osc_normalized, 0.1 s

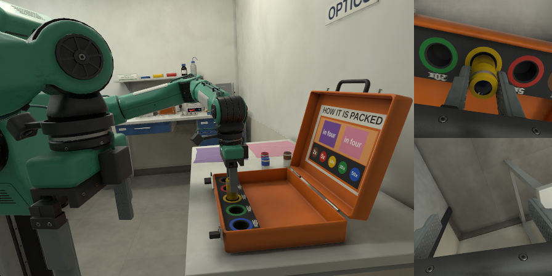R 451 -342 185, 0 0 -100, 0 100 0, 110. L 602 20 84, 0 0 -100, -19 98 0, 31. Base. Camera 622 -571 360, -13 96 -23, 99 12 -7

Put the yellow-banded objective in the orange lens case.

[0.000, 0.000, 0.000, 0.000, 0.000, 0.000, -1.00, 0.001, 0.006, -0.045, 0.000, 0.000, 0.000, 0.59, 0.000, 0.000, 0.000]
